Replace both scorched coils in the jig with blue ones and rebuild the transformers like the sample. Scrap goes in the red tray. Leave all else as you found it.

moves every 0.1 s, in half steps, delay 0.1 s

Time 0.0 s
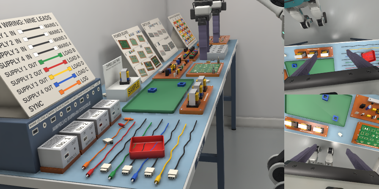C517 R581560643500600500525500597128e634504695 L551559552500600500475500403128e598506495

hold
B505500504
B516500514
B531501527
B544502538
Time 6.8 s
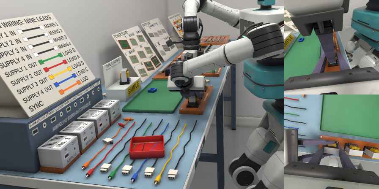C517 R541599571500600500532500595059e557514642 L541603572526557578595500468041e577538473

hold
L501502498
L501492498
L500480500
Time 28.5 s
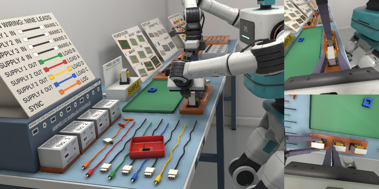C517 R546593585501600500532500595005e557511658 L542603572526557578595500468041e579549471

R477512433
R486520457
R494522480
R497520493
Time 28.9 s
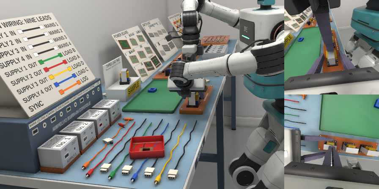C517 R542595572501600501532499595005e556516644 L542604572526557578595500468062e579549471

R498518499
R500522500
R500526500
R500528500
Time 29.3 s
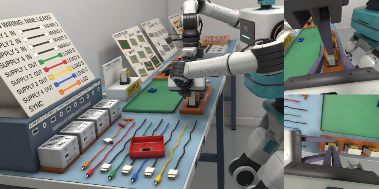C517 R541597571500600500532500595005e555517643 L542603572526557578595500468062e579548471

R500528500500498500500
R500526500
R500516500
R498502499
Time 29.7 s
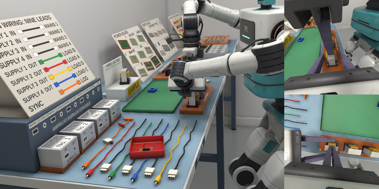C517 R541597571500600500532500595005e555517643 L542603572526557578595500468062e579549471

R498488499
R500478500
R502480501
hold
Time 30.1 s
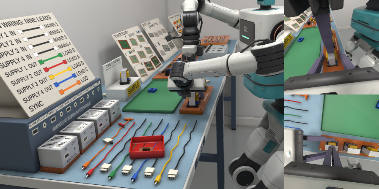C517 R541594571500600500532500595005e556516643 L542603572526557578595500468062e579549471

hold
hold
R504490509500500500540 L503500514
R507480523500500500540e507480523 L509498531
R515478553500500500540e509472552 L520496556
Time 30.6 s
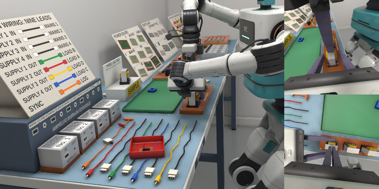C517 R542593571500600500532500595005e556515644 L542603573526557578595499468062e578549471

R526480581500500500540 L527496579
R531486596500500500540 L530496593
R534494602501500498540 L532496598e452490546
R536500603501500498527 L534498600e450486552
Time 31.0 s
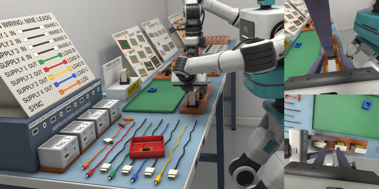C517 R546589587499600499532501595049e558510661 L548603589527557577595499468062e572548477

R536508603e529500599 L534502600e448486560
R534518602e531502596 L531502596
R530528593 L529502587
R523544570 L522506565
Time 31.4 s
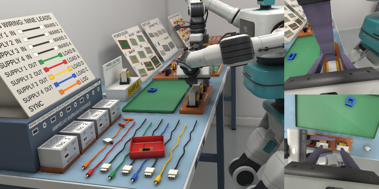C517 R554590609499600499532501595076e565509683 L555602611527557577595499468062e560544490

R515552542 L512502538
R506546517 L504502516
R501534505
R500520500
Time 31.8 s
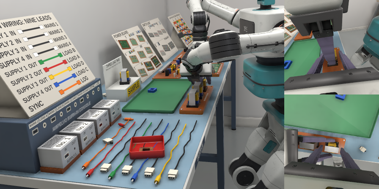C517 R558601620500600500532500595076e567515692 L558603621527557578595499468062e555543498

hold
hold
hold
R500498500500500500460 L500500500500500500460
R500500500500500500460 L500500500500500500460
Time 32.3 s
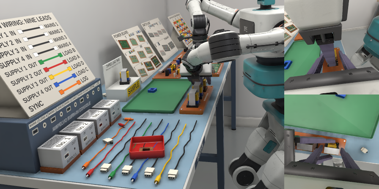C517 R558603620500600500532500595076e566516692 L558603621526557578595500468062e555543498

R500500500500500500460 L500500500500500500460
L500500500500500500460
R500500500500500500460 L500500500500500500460
R500500500500500500490 L500500500500500500490
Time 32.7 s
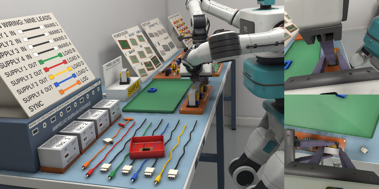C517 R558603620500600500532500595059e566516692 L558603621526557578595500468041e555543498

R500498500500500500490 L500502500500500500490
R500494500500500500490 L500506500500500500490
R500488500 L500508500
R500484500 L500510500499500502500
R500486500
R498488499
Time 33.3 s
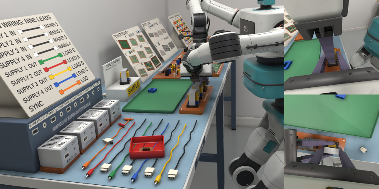C517 R558601620500600500532500595059e566515692 L558603621526557578595500468041e555544498

R497492501
R500496500
hold
R500500500
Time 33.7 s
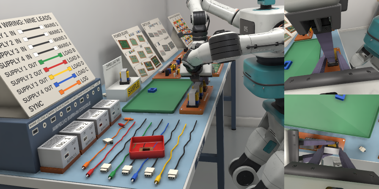C517 R558599620500600500532500595059e567514692 L558603621526557578595500468041e555544498

hold
L501506498
L501496498
L501484498
L502474501
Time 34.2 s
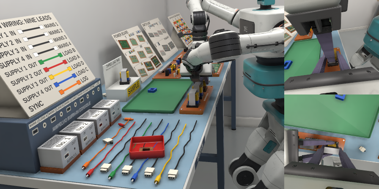C517 R558599620500600500532500595059e567514692 L558603621526557578595500468041e556543498

R500500500500500500517 L502478501
L500490500
hold
hold
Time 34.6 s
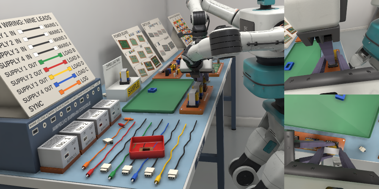C517 R558599620500600500532500595065e567515692 L559599621526558577595500468041e556541497

hold
hold
R500486500e507486500 L500494500
R500460500 L500488500
R503436507 L500486500
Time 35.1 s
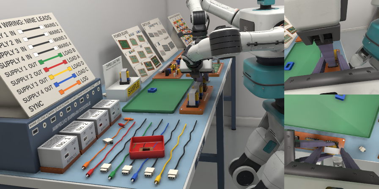C517 R558598620500600500532500595076e567513692 L558599621526558578595500468041e556541497

R506420517 L500486500
R508430530500502500500 L490486497
R510460541500504500500 L478490489
R513490559501506498500e542508551 L460496478
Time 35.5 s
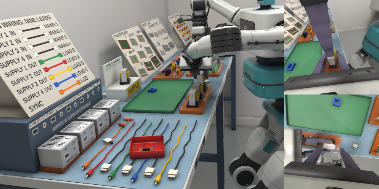C517 R559583624500600500532500595076e574509697 L558596620526558578595500468041e556539497

R517506585501508498500 L441498467
R520512598502510501500 L426498460
R521514601502510501500 L420500459e504516493
R518514583501508498500e564546560 L417502455e501514498
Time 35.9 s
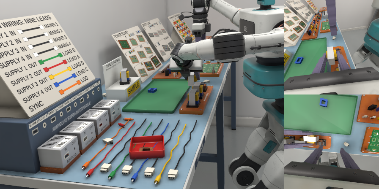C517 R562583641500600499538501593076e586515712 L545595614526557578595500468041e558544494

R513510557501506498500 L417502455e496518502
R506506532 L423514458e492518509
R502504513503502499500 L435534465e492522514
L453544477
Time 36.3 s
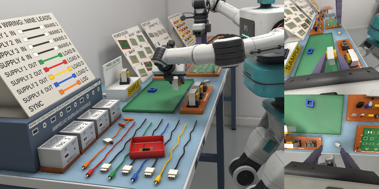C517 R565585654500600499542501591076e597523722 L528597604527557578595500468041e557547495

L473548486
L490546494
L497538498
L500528500500500500500
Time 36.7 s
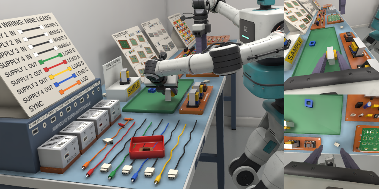C517 R565585654500600500542500591076e597523722 L521607601526557578595500468041e556553497

L500520500
L500514500
hold
hold
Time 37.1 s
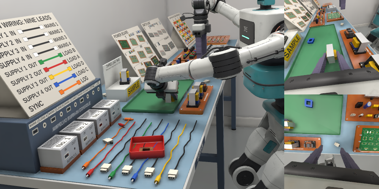C517 R565585654500600500542500591076e597523722 L520612601526557578595500468041e556556498

R488504497500500500480 L500502500500500500515
R473510495
R449516488
R427522482
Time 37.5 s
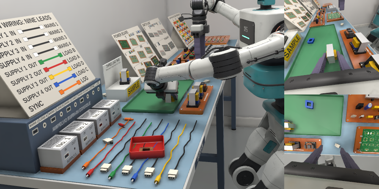C517 R562586654500600500542500591076e595523721 L520612601526557578595500468053e556556498

R414528481e446490465
R407530479e445492460 L500498500
R404528477e442498456 L499488495
R404530477e443504454 L496474488497500501500
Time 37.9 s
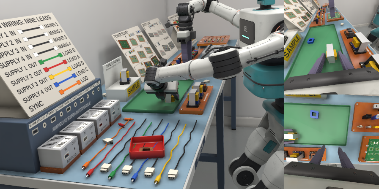C517 R544591650501600500542499591056e583521713 L520612601526557578595500468056e556556498

R405530480 L493454477491500504500
R406530478 L491438469485500505500
R406532478 L491430464479500508500e504424493
R406534478 L499432471474500508500
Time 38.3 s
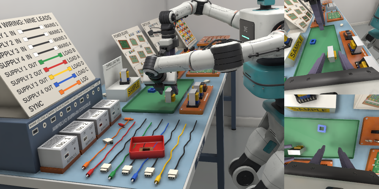C517 R524598645501600500542499591056e570523703 L519603596525563574595500468056e557549495

R414538481 L519448492474500508500
R426540483 L537468515474502508500
R451536489 L553486536472502509500
R474526493 L564498548470500510500
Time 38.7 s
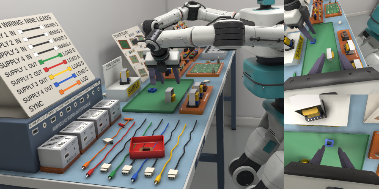C517 R505607641501600500542499591056e560529691 L523591594520577560595500468056e558533496

R489514498 L570502554469500509500
L570504554468500511500e498424581
L570504554468500511500e503422595
L570504554468500511500
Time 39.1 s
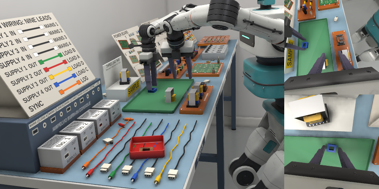C517 R502610640501600500542500591056e558531688 L537591605513591540595500468056e557517510

L570506551469500509500
L566512549469500509500
L552528541472500509500
L537548527474500508500
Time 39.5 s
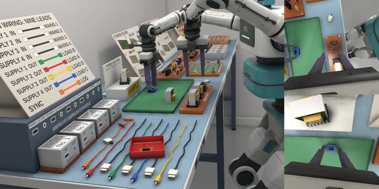C517 R502610640500600500542500591056e558531688 L553593616506598516595500468056e560504534

L519558511481500508500
L508556502488500504500
L503544499495500501500e501510529
L500530500e501506514
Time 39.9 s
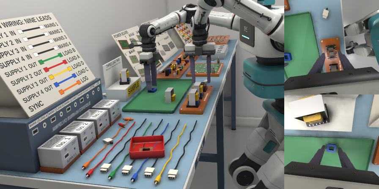C517 R502610640500600500542500591056e558531688 L558605620500600500595500468056e562505551

L500514500
hold
hold
R500506500 L500500500500500500460
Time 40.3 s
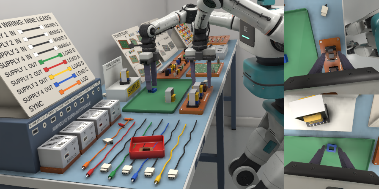C517 R502610640500600500542500591056e558531688 L558609620500600500595500468056e562506554

R501514498500502500500 L500500500500500500460
R501516498 L500500500500500500460
R500516500e498500496
R500514500 L500500500500500500460
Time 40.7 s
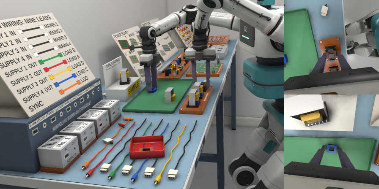C517 R502613640500600500543500590056e558532688 L558609620500600500595500468041e562506554

R500508500500500500460 L500498500500500500490
R500504500500500500460 L500490500500500500490
R500502500500500500460 L497480501500500500490
L497470501
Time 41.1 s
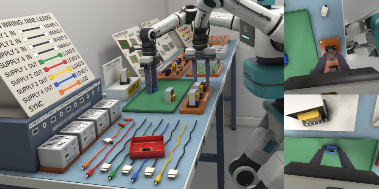C517 R502615640500600500543500590056e557532688 L558607620500600500595500468041e562506553

L498464499
R500500500500500500490 L495456490
R500498500500500500490 L489448475500498500500
R500490500500500500490 L477454449500496500500
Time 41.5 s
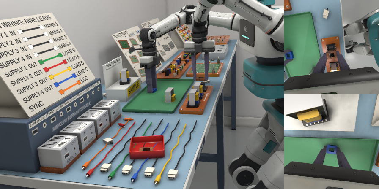C517 R502615640500600500543500590041e557532688 L557599618500600500595500468041e563503550

R500480500 L463468426500496500500
R500472500 L455484412498496499500
R500468500 L453494407498494499500e502498419
R500478500 L454500405498494499500e506500420
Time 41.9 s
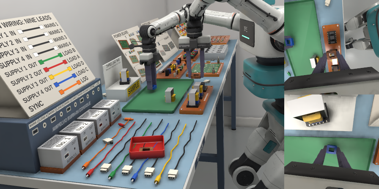C517 R502610640500600500543500590041e558531688 L549593602500600501596500472041e563500534

R500492500 L454500405499494502500e510504422
L454502405e510510425
L452500406498496499500e511512427
L452500406498494499500e512514433
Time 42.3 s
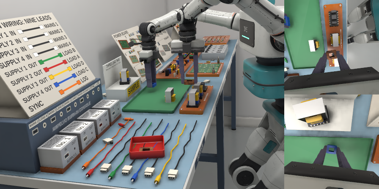C517 R502608640500600500543500590041e558530688 L538593581500600501597500475041e565501516

L452500406498494499500e517516438
L454500405497494501500
L453500407499494502500
L453500407
